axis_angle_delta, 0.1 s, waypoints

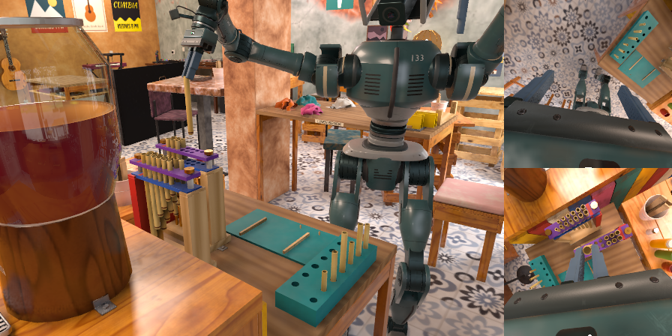R 465 -547 509, 34 -26 -91, -61 -79 0, 14. L 492 162 612, 0 0 -100, 0 -100 0, 110. Base. Camera 1423 -69 615, -90 -28 -34, -29 96 -2

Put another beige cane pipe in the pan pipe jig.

right position: -2.4 -2.4 -0.7; rotation: 0.00 0.04 -1.00 3.5; gripper: 1.0
left position: 0.0 0.0 0.0
base: 0.0 -0.1 0.1
